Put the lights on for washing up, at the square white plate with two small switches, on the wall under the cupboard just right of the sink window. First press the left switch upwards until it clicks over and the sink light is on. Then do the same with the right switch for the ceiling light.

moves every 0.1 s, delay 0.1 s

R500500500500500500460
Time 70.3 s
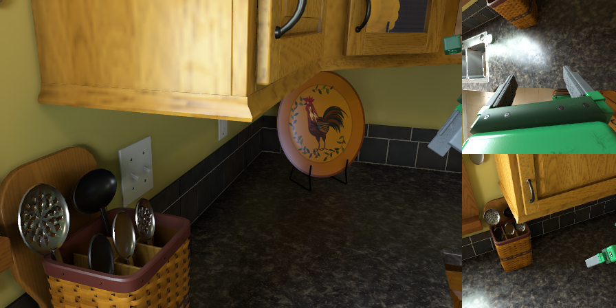C518 R585547406442580484520533592094e665478365

R497502501502499500460
R494505503505498501460
R490509505508497502460
R486513505510496502460
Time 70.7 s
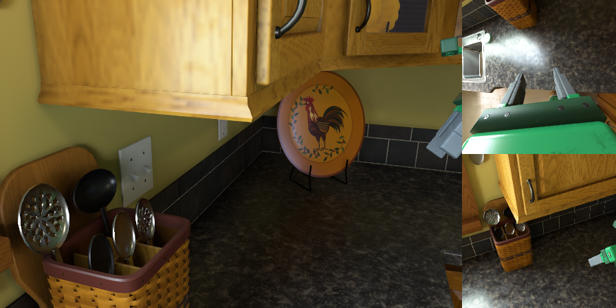C518 R583549407442580487517528594050e665478365

R482516506513495503460
R479518508516494504472
R477519509517494503500
R476517509517494503500
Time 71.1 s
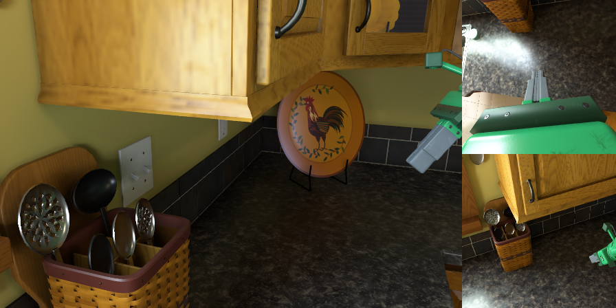C518 R573557411439579499507506600000e660482366

R475516509518493503500
R474517509518493503500
R473517509517493503500
R472516509517493503500
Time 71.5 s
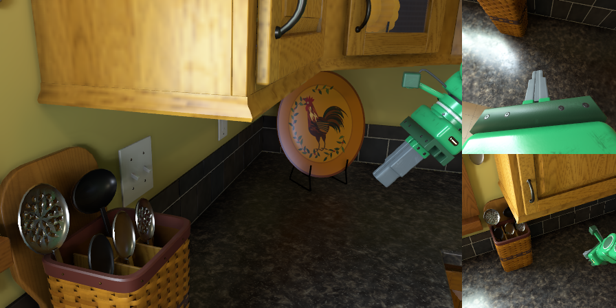C518 R563564415436576510497484599000e655484368

R471515510518493503500
R470513510518493504500
R470511511518493504500
R469511511518494503500
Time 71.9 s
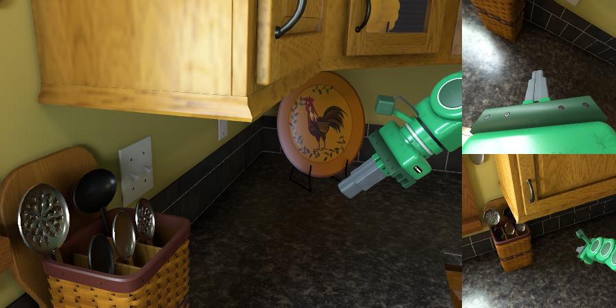C518 R550570419431569521487459590000e648489374

R467511511518494503500
R467510511517493503500
R466509511517493503500
R465508511518493503500
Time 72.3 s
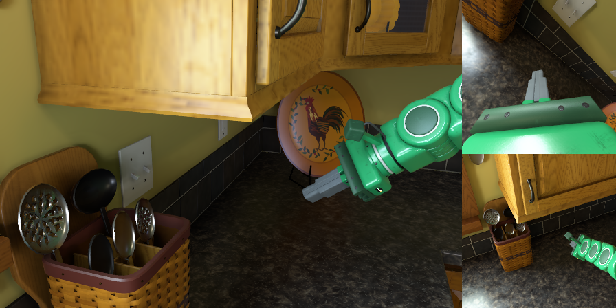C518 R536575424426560529479438575000e638494381

R464506511518493504500
R464505512518494504500
R463505512518494503500
R463503513517494503500
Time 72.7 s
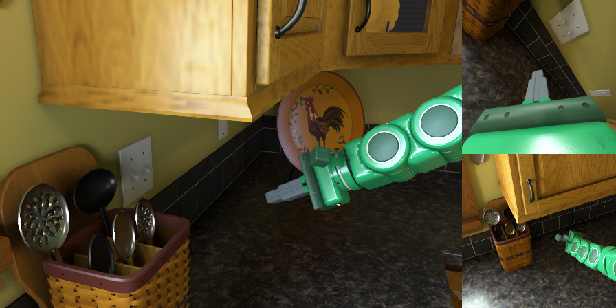C518 R519578429420549536475420554000e626502389

R462503513517493504500e470522515
R461504513518493504500e469524514
R459501515518494504500e467525514
R456501516517495504500
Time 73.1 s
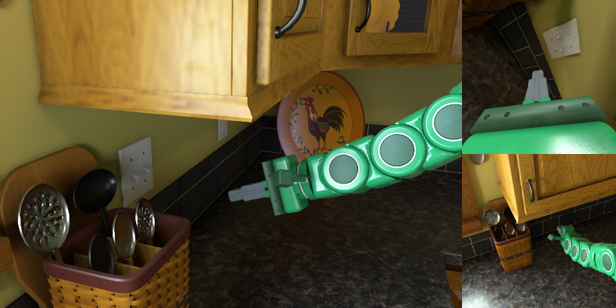C518 R502579435415535538475408529000e612511395

R457500515514496504500
R461501515509497503500
R469499513505498502500
R476502510
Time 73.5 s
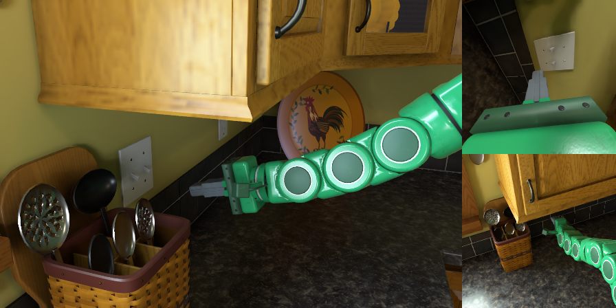C518 R482580443411526538477403511000e595522401

R482499507
R489499505501500501500
R494500503
R497500502
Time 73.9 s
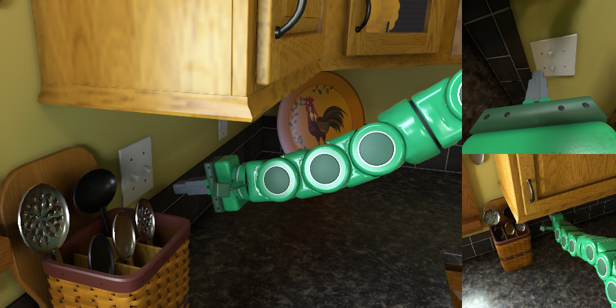C518 R477579445411525539477403510000e591525402

hold
R500500500
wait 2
R499500500
R494501501
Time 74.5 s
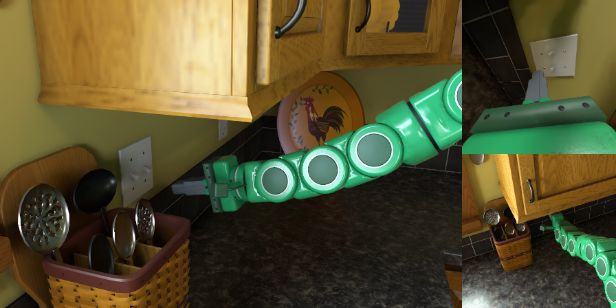C518 R476579445411524539478403510000e590525403

R488503501
R482504501500499500500
R477505501
R476505503500499500500
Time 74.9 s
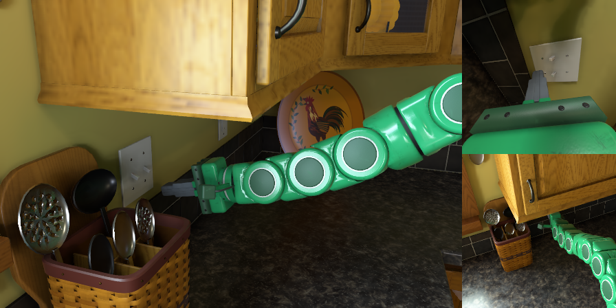C518 R470581446411525538477403510000e586528403

R476503504
R480503504
R485500503
R490498503
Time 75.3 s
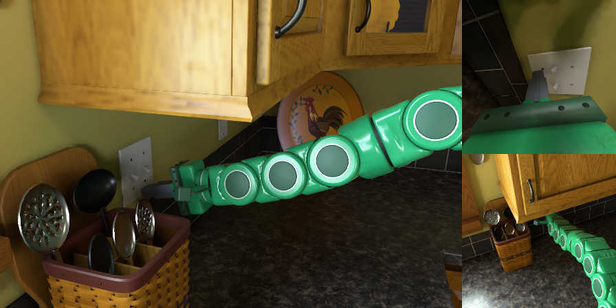C518 R460582448411525537477403510000e578534403

R492498502
R494495502
R497492501
R499491500
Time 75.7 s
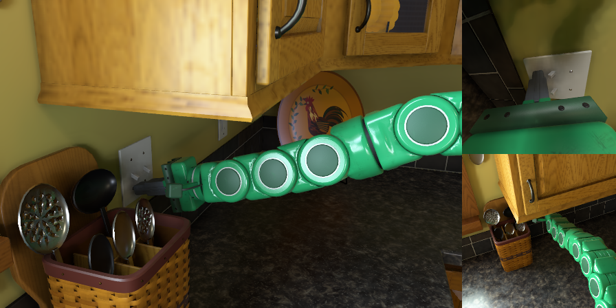C518 R457580449411525537477403510000e575535403

R500492500
R501494501
R500493501
R499494501
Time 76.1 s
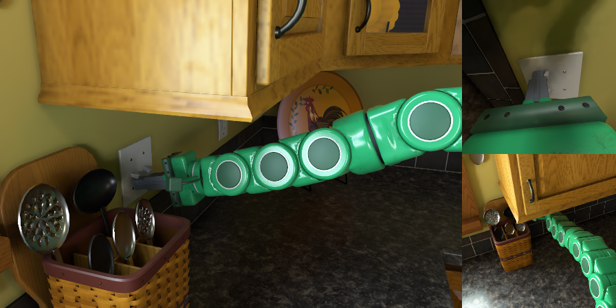C518 R457578449411525537477403510000e576533403

R499496501
hold
hold
hold
R501504500
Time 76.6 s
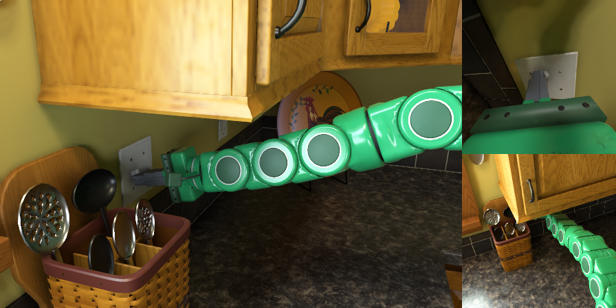C518 R457577449411525537477403509000e575533403

R503508501
R506511504
R507511508500501500500
R506508511
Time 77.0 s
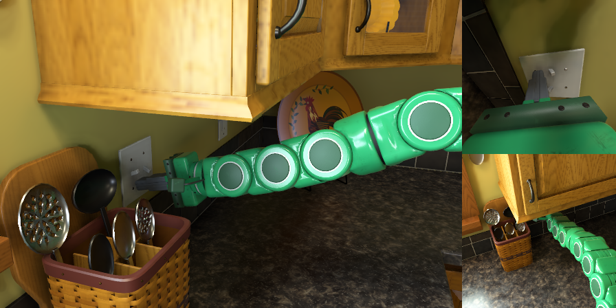C518 R458580450411525537477403510000e576535404

R505505515500502500500
R503501516
R501497514500502500500
R500494510
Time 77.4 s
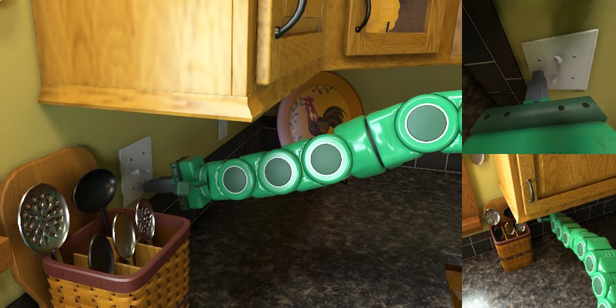C518 R460583456411525539477403510000e577537408

R500492505
R501492503
R500493501
R500494500
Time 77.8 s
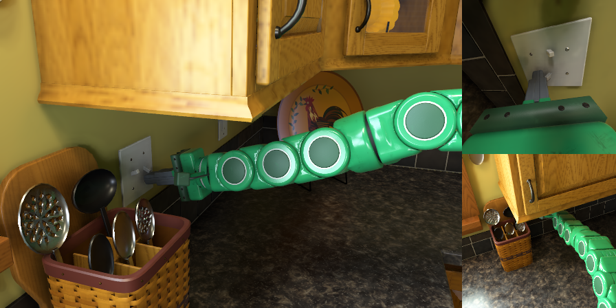C518 R460579459412525540477403511000e577535408

R500493500
R499493501
R498496501
hold
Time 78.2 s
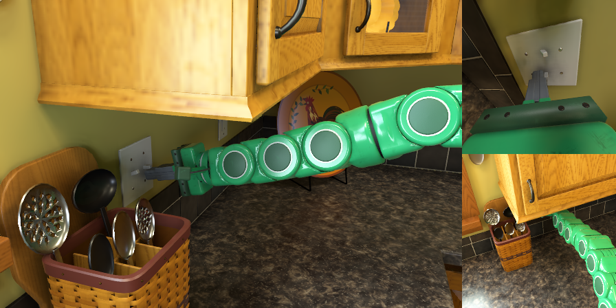C518 R460577459412525540477403510000e578534408

hold
hold
R507501497
R515502493
R523503489
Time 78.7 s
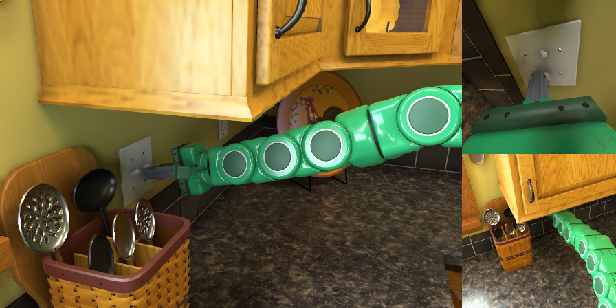C518 R461577458412524540478403510000e579533408

R530503486500500499540e521482492
R537503483499500496540
R543506480497500492540
R544503479495500491540
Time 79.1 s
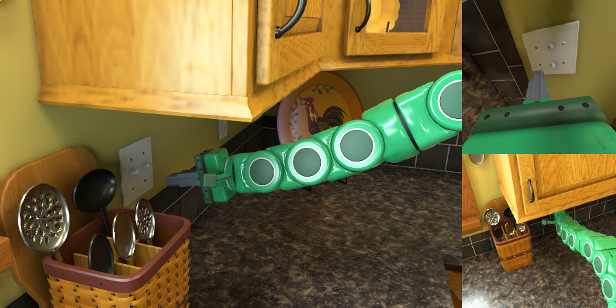C518 R475579452413527541476404511000e588526405

R545504480494500489540
R545503479495500488540
R545504479495500488540
R539501482495500490540
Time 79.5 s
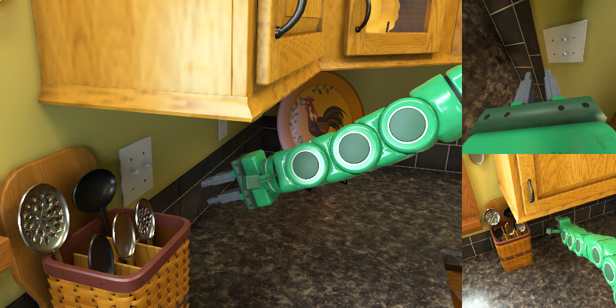C518 R495581443418541539462409517032e602514397

R532503486496499491540
R523500490497500494533
R515499493498500495500
R508501496
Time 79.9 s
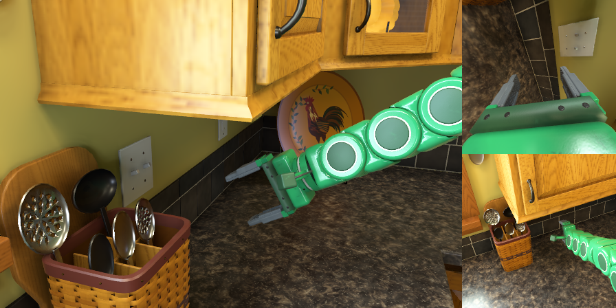C518 R509582436423552536453415522090e612506391

hold
hold
hold
hold
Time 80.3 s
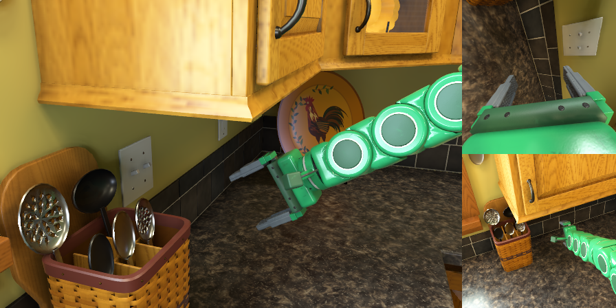C518 R511582435424555535450416523094e612505389

hold
hold
hold
hold
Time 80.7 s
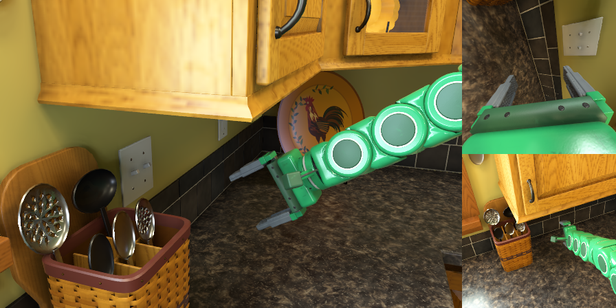C518 R511582435424555535450416523094e612505389

hold
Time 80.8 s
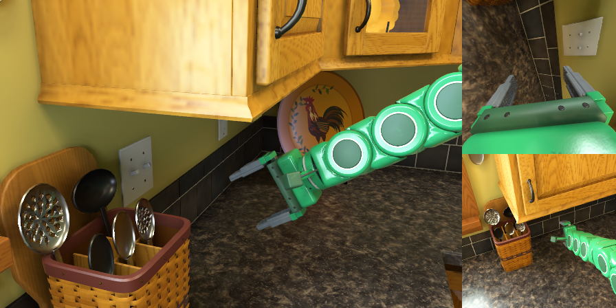C518 R511582435424555535450416523094e612505389

hold
hold
hold
hold
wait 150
done
